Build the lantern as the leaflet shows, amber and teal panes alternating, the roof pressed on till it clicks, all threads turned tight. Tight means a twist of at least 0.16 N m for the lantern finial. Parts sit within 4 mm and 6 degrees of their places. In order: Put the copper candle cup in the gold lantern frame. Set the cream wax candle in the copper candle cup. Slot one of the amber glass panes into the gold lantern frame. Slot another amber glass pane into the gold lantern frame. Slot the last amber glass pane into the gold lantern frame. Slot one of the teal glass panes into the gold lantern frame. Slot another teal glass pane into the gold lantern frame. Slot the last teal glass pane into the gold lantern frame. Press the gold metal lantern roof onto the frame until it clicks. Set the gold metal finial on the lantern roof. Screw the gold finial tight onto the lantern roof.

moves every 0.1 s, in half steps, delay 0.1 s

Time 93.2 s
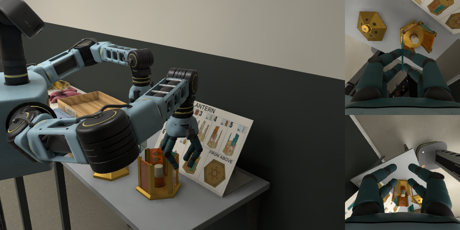C520 R508609448500600500403500475022t518481631i519520631m481519631r481481631e473563381 L476610524500600500594500466000t518507630i519493630m481493630r481507631e418558575

L496512501
L496514501
L496516501
L496514501
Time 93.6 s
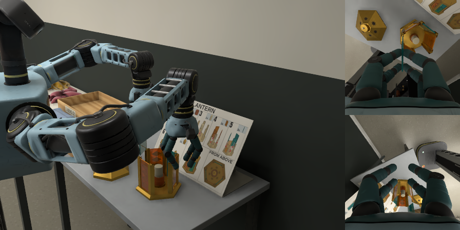C520 R508609448500600500403500475022t518481631i519520631m481519631r481481631e473563381 L476612524499600499594500467000t518507630i519493630m481493630r481507631e419559575

L498512501
L498508501
hold
hold
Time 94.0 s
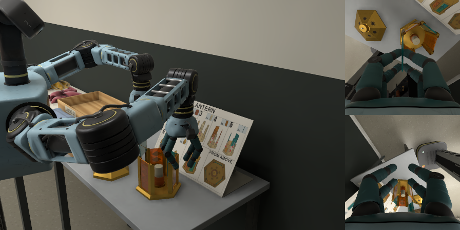C520 R508609448500600500403500475022t518481631i519520631m481519631r481481631e473563381 L476614524499600499594500467000t518507630i519493630m481493630r481507631e419560575

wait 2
L496508501
L496522501500502500500
L496544501
L496562501
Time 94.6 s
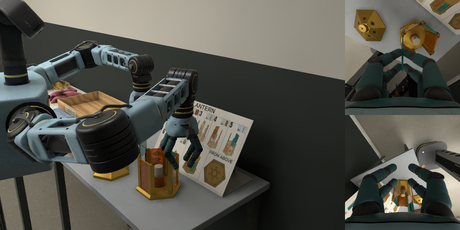C520 R508609448500600500403500475022t518481631i519520631m481519631r481481631e473563381 L476616524499600499594500466000t518507630i519493630m481493630r481507631e419561575

L496580501
L497592503
L498594501
L496588501t500491496m500518490
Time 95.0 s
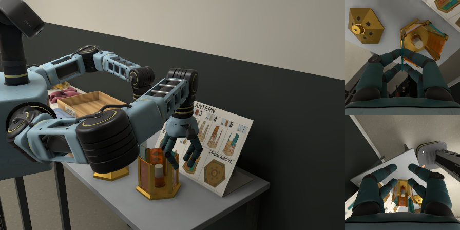C520 R509609448500600500403500475022t518481631i519520631m481519631r481481631e473563381 L476627524499600499594501466000t518507630i519493630m481493630r481507631e420566576

L496572501
L496556501
L496536501
L496524501
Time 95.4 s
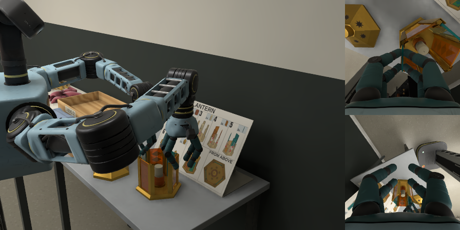C520 R509609448500600500403500475022t518481631i519520631m481519631r481481631e473563381 L476641524499600499594501466000t518507630i519493630m481493630r481507630e421572576

hold
hold
hold
L498500501
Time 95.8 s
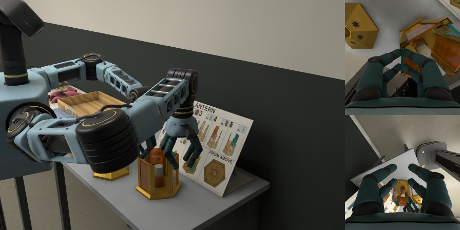C520 R508609448500600500403500475022t518481631i519520631m481519631r481481631e473563381 L475643524499600499594501466000t518507630i519493630m481493630r481507630e421573576

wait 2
Lt500495498i500508496m500509496r500491496
Lt500501500i500501500m500501500r500501500
Lt500502500i500498500m500498500r500502500
L498498501t500504500i500496500m500496500r500504500
L498488501t500505500i500494500m500494500r500505500
L496474501t500505500i500494500m500494500r500505500
L495460504i500496500m500496500
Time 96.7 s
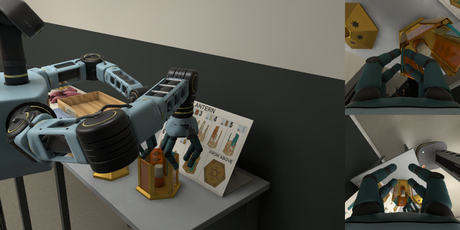C520 R509609448500600500403500475022t518481631i519520631m481519631r481481631e473563381 L476643524499600499594501466007t518512630i519489631m481489631r481511631e422573576

L491450510500498500500
L476452529501494502500e474474522
L456460551501488502500e452476540
L432470583501472504500e426480560
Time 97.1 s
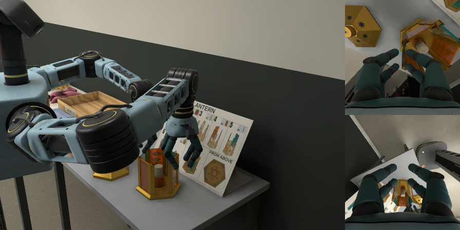C520 R509609448500600500403500475022t518481631i519520631m481519631r481481631e473563380 L474636525499600499594500467014t518515630i519485631m481485631r481515631e420570578

L412480605500454506500e400490573
L399488622500446506500e375498580
L390494629500444506500
L387498632500446506500
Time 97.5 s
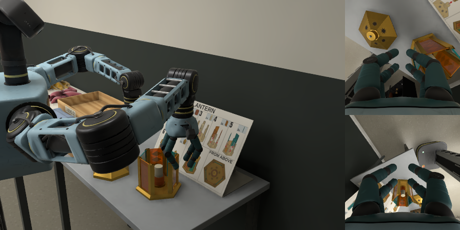C520 R508609448500600500403500475022t518481631i519520631m481519631r481481631e473563380 L463632539498600499599502486014t518515630i519485631m481485631r481515631e405567588

L387498632501446508500
L387500632501446508500
L387500632501446508500
L387500632501446508500
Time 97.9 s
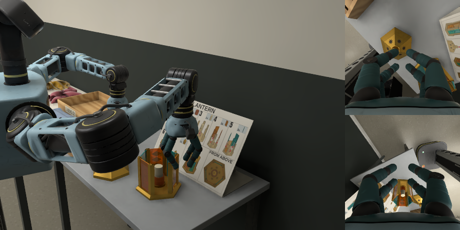C520 R508609448500600500403500475022t518481631i519520631m481519631r481481631e473563380 L445632560496600498599504515014t518515630i519485631m481485631r481515631e380571597

L387500632501446508500
L390500627501448508500
L394500622501452508500
L408500606500458506500
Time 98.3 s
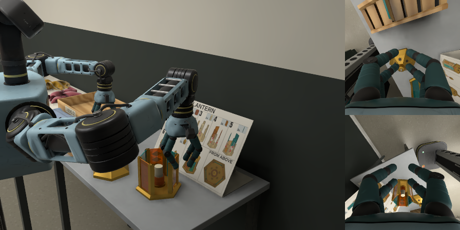C520 R508609448500600500403500475022t518481631i519520631m481519631r481481631e473563381 L428631581494600495590507543014t518515630i519485631m481485631r481515631e356578596

L423500588500464506500
L442500565499474504500
L460500544501482504500
L477502525
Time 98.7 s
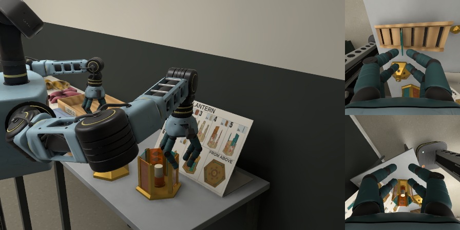C520 R508609448500600500403500475022t518481631i519520631m481519631r481481631e473563381 L415632596493599493579510561014t518515630i519485631m481485631r481515631e343582592

L489504510
L494504502501498502500
L497504499
hold
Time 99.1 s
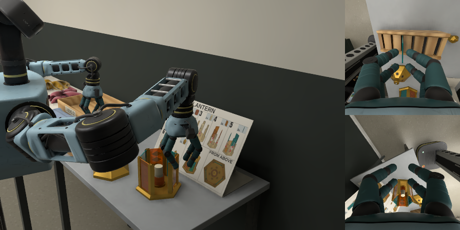C520 R508609448500600500403500475022t518481631i519520631m481519631r481481631e473563381 L412632599492599493576511564014t518515630i519485631m481485631r481515631e341582591

hold
hold
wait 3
L501498496
hold
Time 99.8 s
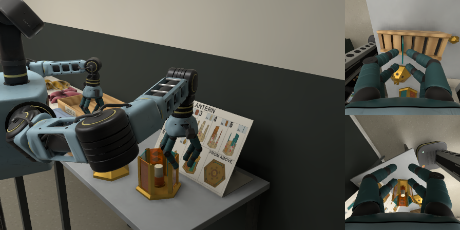C520 R508609448500600500403500475022t518481631i519520631m481519631r481481631e473563381 L412632599492599493576511564014t518515630i519485631m481485631r481515631e341582591

hold
hold
hold
L497508499
L496518499
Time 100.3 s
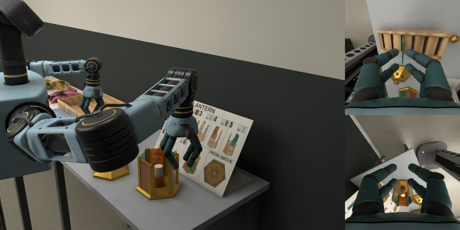C520 R508609448500600500403500475022t518481631i519520631m481519631r481481631e473563381 L412632599492599493576511564014t518515630i519485631m481485631r481515631e341582591

L495530498
L495538498e496510495
L495536498
L497528497
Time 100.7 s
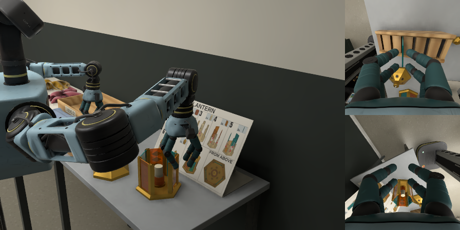C520 R508609448500600500403500475022t518481631i519520631m481519631r481481631e473563381 L412637599491599493576511564014t518515630i519485631m481485631r481515631e341583591

L497516497
hold
hold
hold
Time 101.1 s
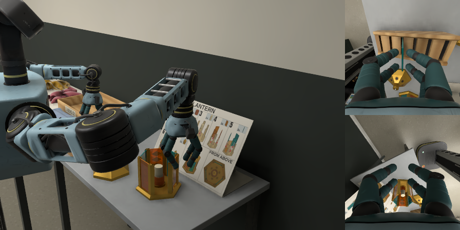C520 R508609448500600500403500475022t518481631i519520631m481519631r481481631e473563381 L411640598492599493576511564014t518515630i519485631m481485631r481515631e340584591

Lt500496500i500504500m500505500r500495500
hold
Lr500495500
Lt500496500i500504500m500505500r500495500
Li500504500m500505500r500495500
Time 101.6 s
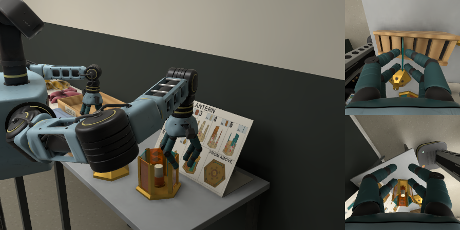C520 R508609448500600500403500475022t518481631i519520631m481519631r481481631e473563381 L411640598492599493576511564007t518511630i519488631m481489631r481511631e340584591

Lt500496500i500504500m500505500r500495500
L500488500t500496501i500504501m500499500r500500499
L500474500t500499500i500503499m500505498r500495498
L503450503t500495497i500510495m500513494r500487494
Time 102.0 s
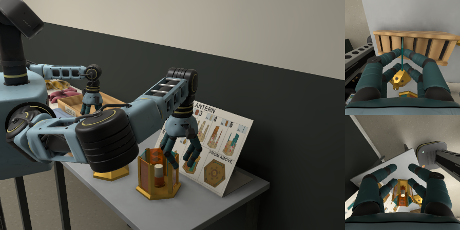C520 R508609448500600500403500475022t518481631i519520631m481519631r481481631e473563381 L411640598492599493576511564001t518508631i519491631m481491632r481508632e340584591

L505430502t500490494i500517490m500520490r500481491
L512408498t500489494i500518490m500520489r500481490
L519396489i500516491
L537396466502494499500
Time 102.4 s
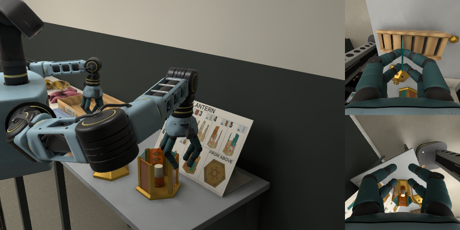C520 R508609448500600500403500475022t518481631i519520631m481519631r481481631e473563381 L412630599492599493576511564000t518507630i519493630m481492631r481507631e341583591

L554402443502484499500m500519490
L573420413501472497500
L589440391501462497500e592444521
L598460375501458497500e606444518
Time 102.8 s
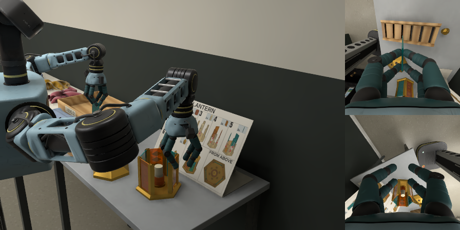C520 R508609448500600500403500475022t518481631i519520631m481519631r481481631e473563381 L422614590493600494570509571000t518507630i519493630m481493631r481507631e353576596

L602474367503456497500e616438510
L603482365501458497500e625440501
L602486363501458497500e632442490
L602486363501458497500e639440475
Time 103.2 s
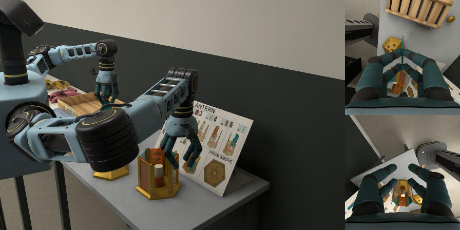C520 R508609448500600500403500475022t518481631i519520631m481519631r481481631e473563381 L439609570496600495552507585000t518507630i519493630m481493631r481507631e372566597

L602488361501458496500
L604488362502458495500
L604488362502458495500
L604488362503458497500
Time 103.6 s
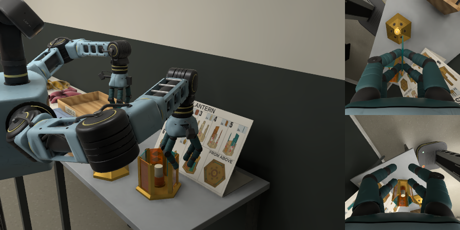C520 R508609448500600500403500475022t518481631i519520631m481519631r481481631e473563381 L456607549497600496531504595000t518507630i519493630m481493631r481507631e395557590

L604486362501458497500
L602488363501458497500e622466390
L602488363502458495500
L600492368502456495500
